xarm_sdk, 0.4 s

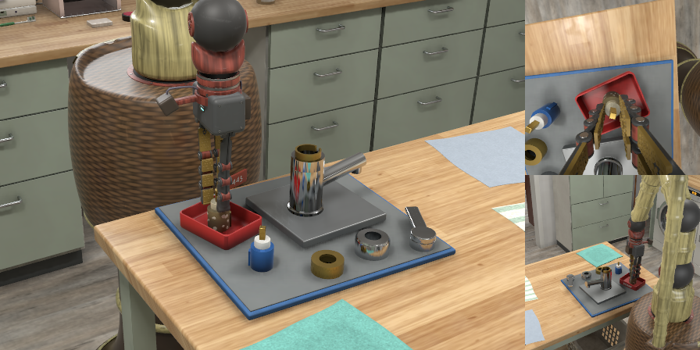R 369 -224 76, 0 0 -100, -91 41 0, 21. Camera 1138 -1024 674, -58 68 -45, 76 65 2
arm.set_servo_cartesian([369.1, -224.2, 76.3, -179.8, -0.1, -113.9])
arm.set_gripper_position(138)

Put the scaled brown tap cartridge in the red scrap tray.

arm.set_servo_cartesian([367.8, -223.0, 74.2, -179.8, -0.1, -113.9])
arm.set_gripper_position(210)
